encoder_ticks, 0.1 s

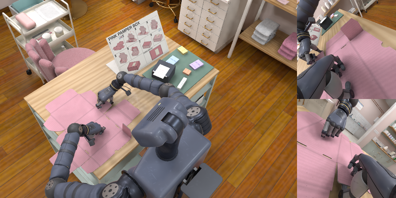R joints 56 26 -63 43 115 -62 -86, 633 -156 844, 5 24 -97, 19 95 24, 26, tips 16 18 107, 16 75 108, 6 43 74, -10 40 66, -21 39 60. L joints 54 24 -75 79 84 -55 -46, 509 6 837, 1 1 -100, -2 100 1, 21, tips 17 -21 105, 17 -71 105, 7 -44 72, -10 -41 64, -21 -40 58. Torso joints 753. Base. Camera -181 371 2233, 39 -44 -81, -72 -69 3
2689,2347,1337,2538,3354,1341,1066,26,16,18,107,16,75,108,6,43,74,-10,40,66,-21,39,60,2668,2322,1193,2951,3000,1424,1528,21,17,-21,105,17,-71,105,7,-44,72,-10,-41,64,-21,-40,58,753,0,0,2048

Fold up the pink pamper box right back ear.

2704,2340,1327,2535,3356,1341,1080,26,17,18,107,16,75,108,6,43,74,-10,40,66,-21,39,59,2651,2312,1192,2919,3014,1434,1494,25,17,-19,106,16,-74,107,7,-44,72,-10,-41,64,-21,-39,59,751,0,0,2048
